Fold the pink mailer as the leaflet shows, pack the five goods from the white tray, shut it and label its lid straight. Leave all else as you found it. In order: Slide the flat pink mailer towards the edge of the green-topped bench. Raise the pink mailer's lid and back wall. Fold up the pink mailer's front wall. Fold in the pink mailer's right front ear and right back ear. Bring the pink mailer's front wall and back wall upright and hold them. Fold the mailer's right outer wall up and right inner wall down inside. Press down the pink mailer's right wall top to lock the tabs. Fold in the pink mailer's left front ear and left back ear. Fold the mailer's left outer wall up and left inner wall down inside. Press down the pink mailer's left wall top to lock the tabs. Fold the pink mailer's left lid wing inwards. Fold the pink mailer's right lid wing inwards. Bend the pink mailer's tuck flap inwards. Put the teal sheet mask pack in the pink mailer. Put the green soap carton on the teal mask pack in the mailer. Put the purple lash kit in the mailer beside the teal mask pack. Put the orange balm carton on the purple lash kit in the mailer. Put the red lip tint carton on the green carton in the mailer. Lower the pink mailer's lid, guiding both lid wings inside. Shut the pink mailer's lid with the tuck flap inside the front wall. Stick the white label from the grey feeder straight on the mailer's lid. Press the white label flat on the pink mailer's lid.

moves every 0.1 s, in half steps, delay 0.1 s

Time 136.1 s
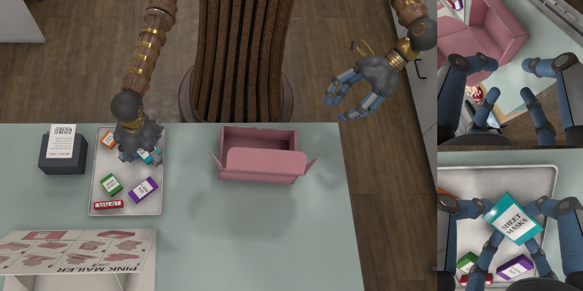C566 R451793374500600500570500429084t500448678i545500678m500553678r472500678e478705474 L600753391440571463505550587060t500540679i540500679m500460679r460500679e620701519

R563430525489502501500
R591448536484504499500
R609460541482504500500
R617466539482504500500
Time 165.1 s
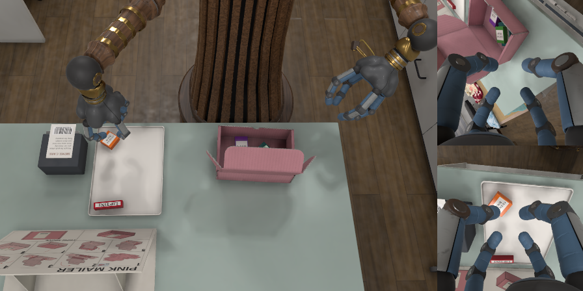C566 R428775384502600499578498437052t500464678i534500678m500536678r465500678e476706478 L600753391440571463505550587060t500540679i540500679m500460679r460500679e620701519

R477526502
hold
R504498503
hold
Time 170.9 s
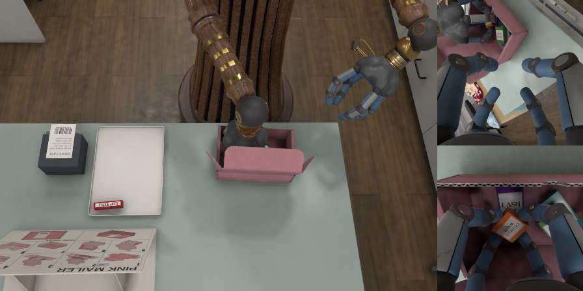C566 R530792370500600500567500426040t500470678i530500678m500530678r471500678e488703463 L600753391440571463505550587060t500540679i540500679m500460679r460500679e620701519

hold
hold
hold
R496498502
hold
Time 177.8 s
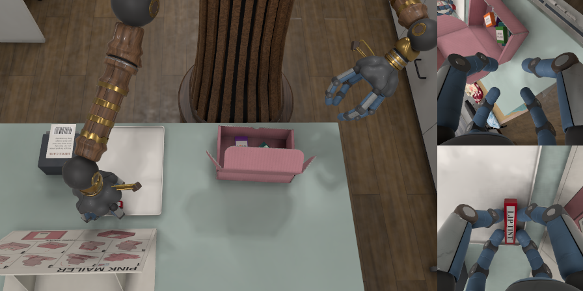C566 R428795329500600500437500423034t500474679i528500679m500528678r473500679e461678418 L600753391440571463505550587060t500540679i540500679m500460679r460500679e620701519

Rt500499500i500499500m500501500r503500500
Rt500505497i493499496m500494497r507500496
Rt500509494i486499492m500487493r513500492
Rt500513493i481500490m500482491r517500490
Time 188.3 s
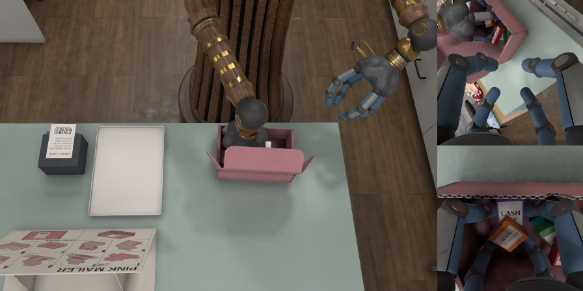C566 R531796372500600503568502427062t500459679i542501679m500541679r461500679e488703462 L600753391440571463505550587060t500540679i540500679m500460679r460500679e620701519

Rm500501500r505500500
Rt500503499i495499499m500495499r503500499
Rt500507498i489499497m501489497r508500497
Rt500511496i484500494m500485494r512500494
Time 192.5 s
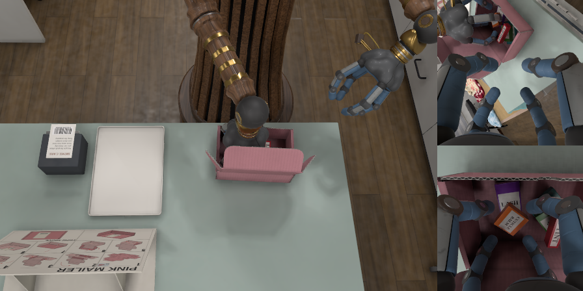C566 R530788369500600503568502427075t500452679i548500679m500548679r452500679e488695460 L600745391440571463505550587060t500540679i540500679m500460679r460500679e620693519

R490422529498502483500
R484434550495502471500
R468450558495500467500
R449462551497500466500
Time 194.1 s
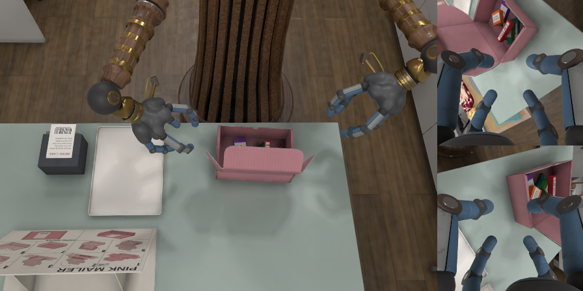C566 R484767373563578503540471413079t500451679i550500679m500549679r450500679e474697468 L599750377436572476503534594078t500549679i549500679m500451679r451500679e610698493

R497488453522520494500 L493516439525502506500
R498488450523522493500 L493518435525502506500e464474357
R496490446525522492500 L492518428527500505500e488466366
R497490448525522492500 L495516431527500505500e509460376
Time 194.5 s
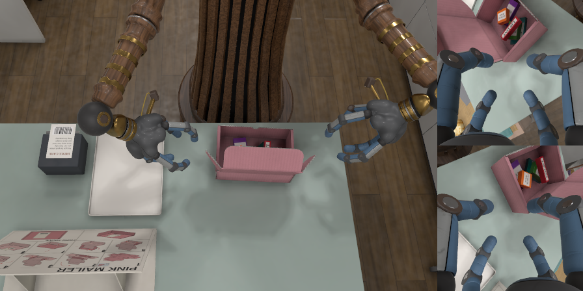C566 R484765362568573506524486404079t500451679i550500679m500549679r450500679e471693454 L596754363430571490502517599080t500550679i550500679m500451679r450500679e600695464

R498490450523520493500 L496514433524502504500e520452381
R500490453522520494500 L496516437522500505500
R501488462518518496500 L494512447520500504500
R506490471514514497500 L491508462514500502500
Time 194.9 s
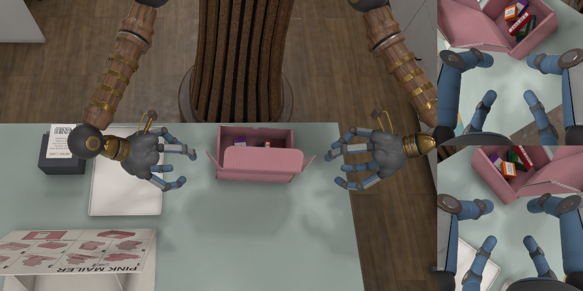C566 R483763349574567508507505400079t500451679i550500679m500549679r450500679e466684436 L595758346425566505503495600080t500550679i550500679m500450679r450500679e605682432

R508492476512510497500 L488506470512500501500
R509494478512510497500 L485508469512500501500
R513494476510510497500 L482506468512500501500
R543494484506508499500 L456502483
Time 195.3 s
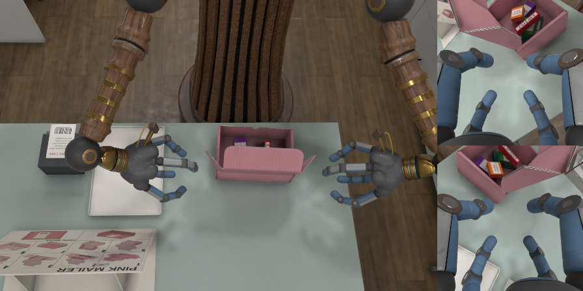C566 R485762343576564509499514401079t500451679i550500679m500549679r450500679e465680430 L592760340424564512504486599080t500550679i550500679m500450679r450500679e609674421

R575494495504504498500 L426498498502500499500
R581494507 L418496513
R571490514497500499500 L427490520
R560488527491500500500 L441488533491498500500
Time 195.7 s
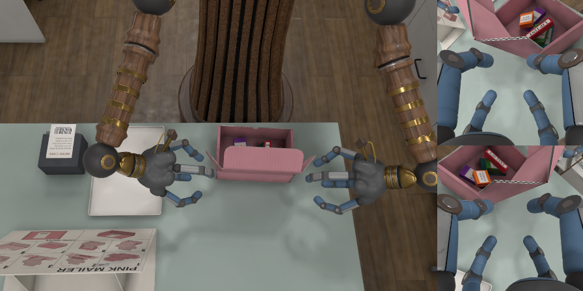C566 R498761341577563509496518402079t500451679i550500679m500549679r450500679e471682430 L579761337424563515504482598080t500550679i550500679m500450679r450500679e604673419

R551486537484500499500 L450486544483498502500
R536488542473502500500 L467490547475500503500
R522492541466502499500 L485494543467500505500t500501500
R512496539462500500500 L492498539462500505500
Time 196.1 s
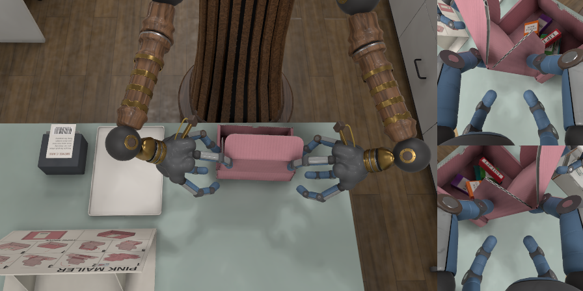C566 R509759347576565501496506400079t500450679i550501679m500549679r450500679e477690447 L568759345425565507504494600079t500549679i550500679m500450679r450500679e594685438

R511498537460500500500i500499500 L494500538460500504500
R510502535462500499500 L494502538460498504500
R508506534462500499500 L496504538461498506500
R506508535460502500500 L498506537461500506500t500501501
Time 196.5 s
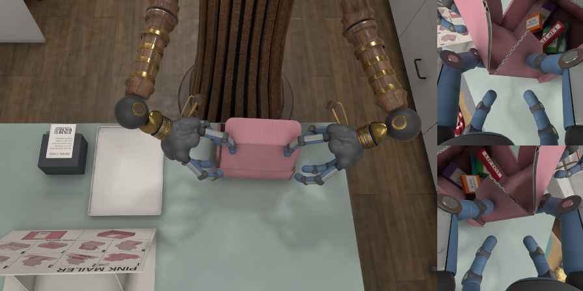C566 R511758354576563483497478402079t500450679i550501679m500549679r450500679e478697467 L567758352424564489504522597080t500550679i550499679m500450679r450500679e596694460

R504510536461502501500i499499500 L500508536460500504500
R504512536461502501500t500500501 L502512537461498503500i500501500
R503514534461500501500 L503514534461500503500
R501514529463494507500i499498501 L504514527463506498500i500502500
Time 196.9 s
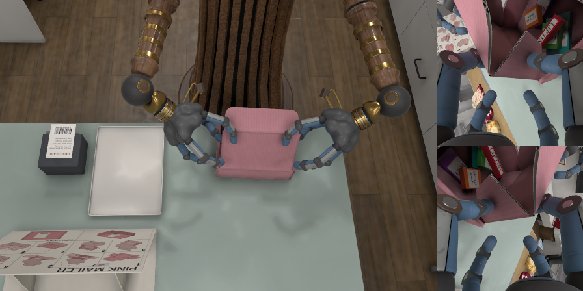C566 R511760362575555464497448415079t500451679i550501679m500549679r450500679e478699489 L567760360423556470504552585081t500551679i550499679m500450679r450500679e604699483

R499512521468486511500 L505512520467512492500t500499500
R496510515470482517500 L505510515469516486500
R495510513471482518500 L505508515470518484500t500498499
R498508514474484519500t500500499i498498499 L503506514472518483500t500498499
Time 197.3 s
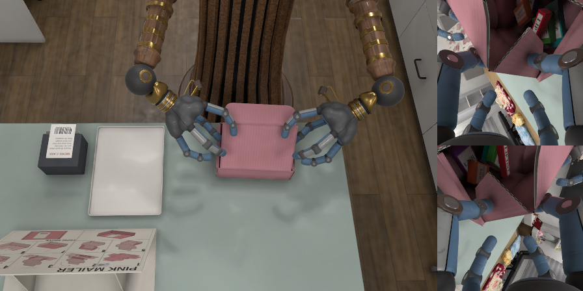C566 R511762366574553459509431428080t500450680i551500680m500549679r450500679e478699493 L568762364423553465515569571081t500551680i551500679m500450679r450500679e606699488

R501504515475484521500 L501504515473518480500t500498499
R501504515476482525500 L501504515474516479500t500498499
R501506515476484525500 L498504514474516479500
R503506514475486526500 L498506514473516477500t500500501i499501499
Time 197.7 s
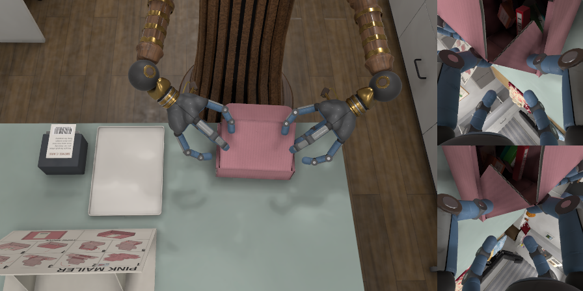C566 R511764368571557458530422445080t500450679i549500679m500549679r450500679e478699498 L568764366427557464535578552079t500549679i550500679m500450679r450500679e608699493

R503508514475486526500 L498508514473512476500t500501500i499501499
R503508514475488526500i500499500 L498508514473510476500e527496533
R503506512479490526500i501499500 L497506512475510476500
R498494501499492516500 L502494499497508486500
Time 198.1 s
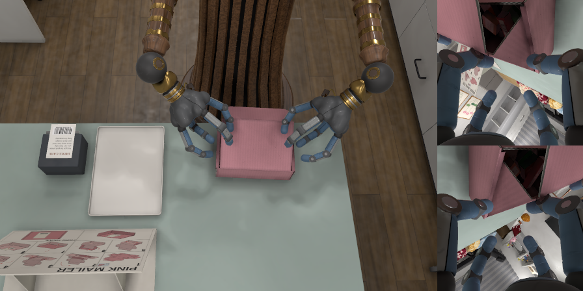C566 R511766371564562454550421464080t500450679i549500679m500549679r450500679e478698504 L568766369434562459554578531080t500550679i549500678m500450679r450500679e613698499

R488482484522496505500 L510480484523504493500
R482476471536500500500 L513476472537500498500i500500501
R481476469539500499500 L516476468539500499500i501499501
R471478472539500499500i501499500 L525478468539500499500
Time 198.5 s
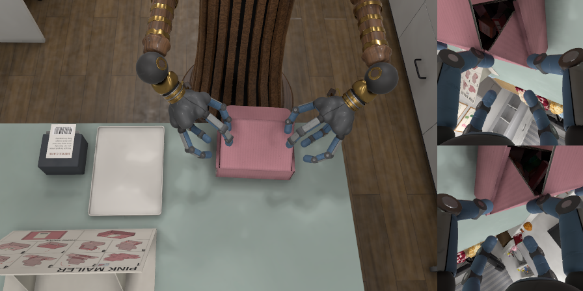C566 R509764369561571463557429458080t500450679i549500679m500549679r450500679e478699497 L570763366437570468560571537080t500550678i549501678m500450679r450500679e609699492

R460480473539500499500t500501500i501500500 L536478469539500497500
R456480473539498499500 L541480469540500496500
R456480473537498498500i500501500 L541480469539500497500
R471486481526500499500 L528484480526500499500
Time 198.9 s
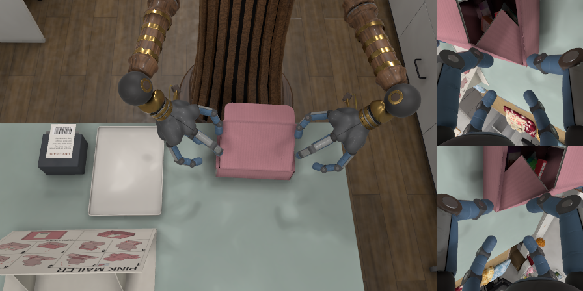C566 R502760363562577485556443440079t500450679i550499679m500549679r450500679e479698476 L577760360437577489561557555080t500550678i550500679m500450679r450500679e597697469

R490492494
hold
hold
hold
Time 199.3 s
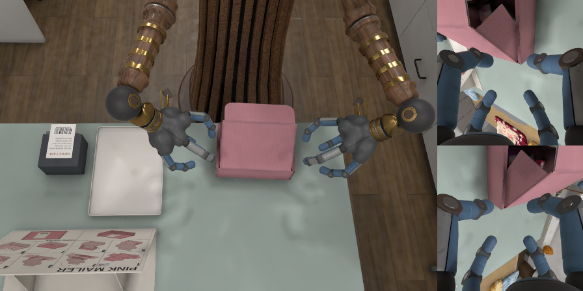C566 R498759360562578493556450434079t500451679i550500679m500549679r450500679e478697467 L580758357438578498561550561080t500550678i550500679m500450679r450500679e595694459

hold
L501500497
R501500497 L501500497
hold
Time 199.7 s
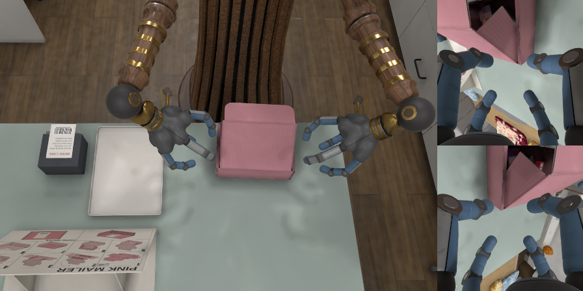C566 R498758360562578493556450434079t500451679i550500679m500549679r450500679e478697467 L580758357438578498561550561080t500550678i550500679m500450679r450500679e595694459

hold
hold
R498494492505520506500t500495500i505500500m500505500r495500500 L496490524503484496500
R497490479511540513500t500490500i510500500m500510500r490500500 L493482541507470492500
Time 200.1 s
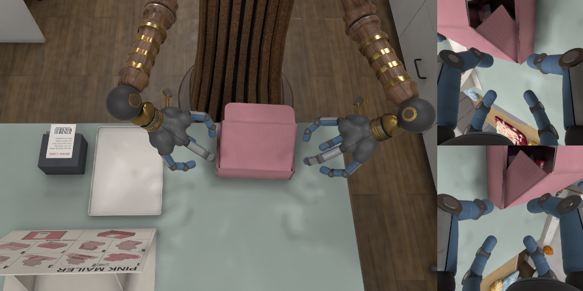C566 R498759360562578493556450434079t500451679i550500679m500549679r450500679e478697466 L580758357438578498561550561080t500550678i550500679m500450679r450500679e595694459

R496486478513548514500i509500500 L493478550507464492500
R496488478513550514500t500494500 L493476550505462493500
R497490475511548514500 L492478548505464493500
R498488472511548514500 L491478546506464495500
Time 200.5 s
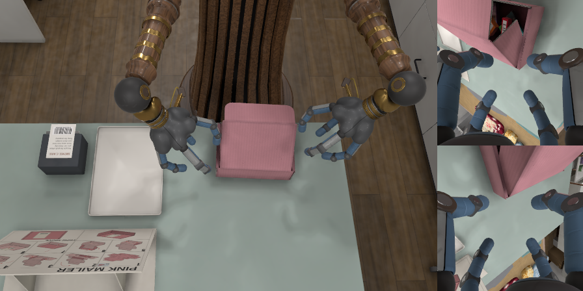C566 R496757355550585483534462414098t500441679i559500679m500559679r441500679e479697470 L579754366446583487546543578080t500550678i550500679m500450679r450500679e601698479

R495488471511548514500 L490480547506464495500
R496490473511548514500 L490480547508464494500
R497488475513548514500 L490478547508464494500
R497488475513548514500 L489478545505464493500
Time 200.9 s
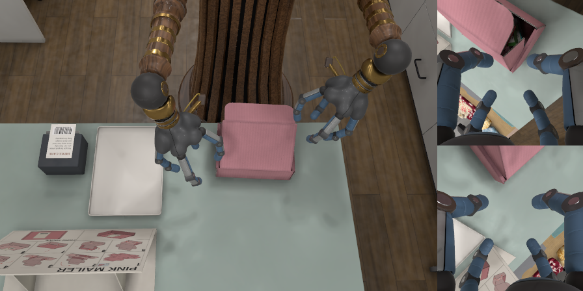C566 R495755348533591476503473404099t500440679i560500679m500559679r440500679e481697469 L577750376456587478525536590080t500550678i550500679m500450679r450500679e611698495

R501494475515544513500 L483480544506472490500
R507500474518542509500 L476484538508482489500
R524514477523536502500 L458490527508504485500
R537528480526530494500 L439496516511524481500
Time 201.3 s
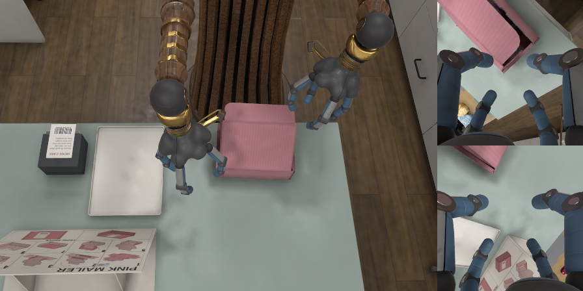C566 R495754342517596479472484405099t500440679i560500679m500559679r440500679e484695461 L574746385468591474507530595080t500550678i550500679m500450679r450500679e617697504

R546538480530524488500 L427500509512536479500
R550542480531522485500 L421500507513544476500
R552540484530524483500 L421500507513546476500
R551538486530524483500 L422500509513546476500
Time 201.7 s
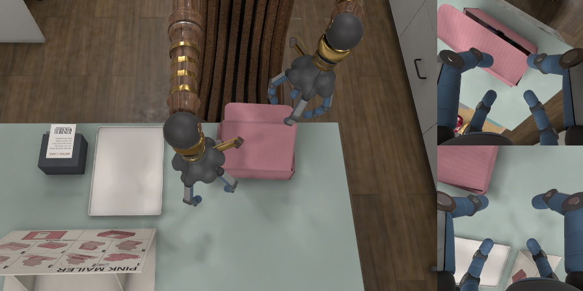C566 R505762338521598497453508412099t500440679i560500679m500559679r440500679e488689444 L560746387478597488534519592080t500550678i550500679m500450679r450500679e609699493

R548536485528522484500 L426500512512542479500
R545534487524520486500 L431500509510540480500
R541534493519516489500 L444504505509532482500
R538538500514510491500 L461506501506522488500
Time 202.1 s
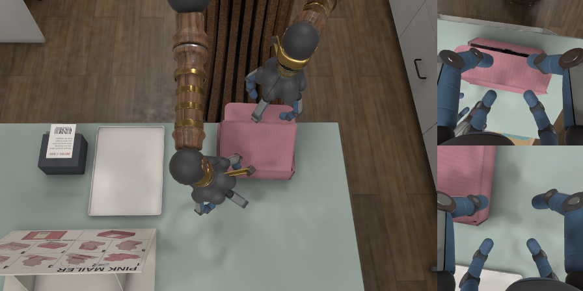C566 R517772334535593515440534428099t500440679i560500679m500559679r440500679e492676423 L543747389494600502566502575080t500550678i550500679m500450679r450500679e592698478

R537542502510508493500 L472510498505516491500
R532534507505506497500 L483512497502510495500
R522526509 L493512495
R515522513 L500512496
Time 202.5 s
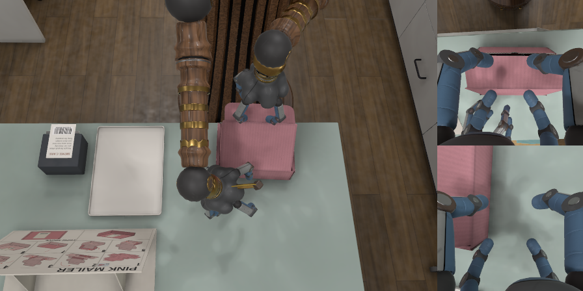C566 R524780334539590520438542434099t500440679i560500679m500559679r440500679e492669414 L538749389501600505573496568080t500550678i550500679m500450679r450500679e588697475

R515522513 L503510496498500501500
R514522511 L502512495
R512518512e490438443 L500516496494500501500
R509510514e496470473 L501526497485500501500
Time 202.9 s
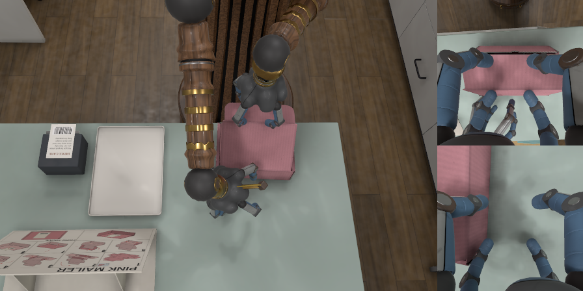C566 R528786336539590520438542434099t500440679i560500679m500559679r440500679e492664409 L538752387500600505574497568080t500550678i550500679m500451678r451500679e588697474

R501504515e504514513 L502538504474500501500
R501500515e505522520 L501538515468500502500
R502494513e502504504 L502536521463500502500
Re499492494 L503536521461500503500
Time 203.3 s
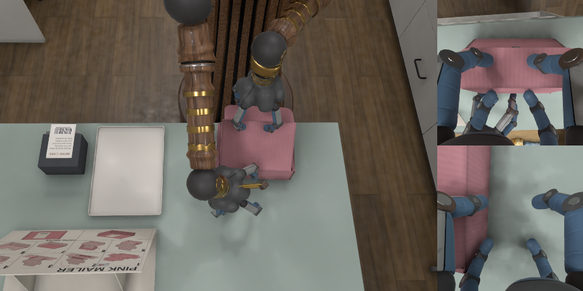C566 R529789338539590520438542434099t500440679i560500679m500559679r441500679e492663408 L538759387500599488574508567080t500550678i550501679m500450678r451500679e595698482

L503538514461500503500
L501536497466500503500i499499500m500499501
Rr499498500 L499530480477500502500
L499510470502500499500
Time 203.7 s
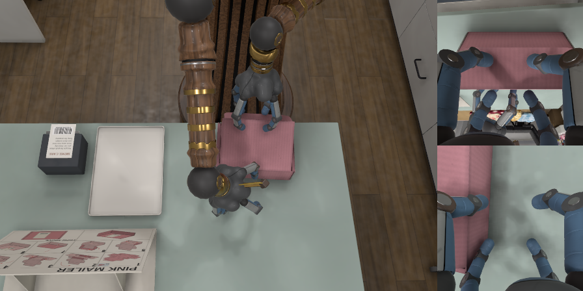C566 R529789338539590519438541433099t500440679i560500679m500559679r441501679e492663408 L538767387498592461573528562081t500550678i551501679m500450679r450500679e608698493

Rr498498500 L499492470521500498500i498498499m500501499
Rr498497500 L498490472522500500500i497498499m500501499
L497502484513500500500i496498499
Rr498498501 L499516503497498499500m500502500r501500500
